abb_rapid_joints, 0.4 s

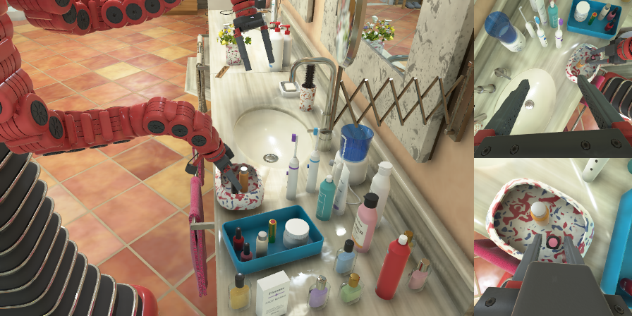R joints 2 4 -28 24 -44 -28 -31, 592 20 72, 39 18 -90, 41 -91 0, 36. L joints 69 29 -36 9 19 -36 135, 681 200 376, 25 -35 -90, -83 -56 -1, 80. Torso joints 836. Camera 540 -879 787, 6 82 -57, 100 -7 0
T_ROB_R: MoveAbsJ [2.5,4.1,-28.2,24.0,-44.3,-27.8,-31.1], vmax, fine, tool0;
T_ROB_R: g_MoveTo 36.2;
T_ROB_L: MoveAbsJ [69.2,29.4,-36.1,9.0,18.9,-35.9,135.0], vmax, fine, tool0;
T_ROB_L: g_MoveTo 80.0;
Set_torso [835.6];

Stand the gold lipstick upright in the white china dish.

T_ROB_R: MoveAbsJ [-6.0,4.5,-29.6,28.7,-50.6,-31.5,-36.6], vmax, fine, tool0;
T_ROB_L: MoveAbsJ [69.1,29.3,-36.0,9.0,18.9,-35.9,135.1], vmax, fine, tool0;
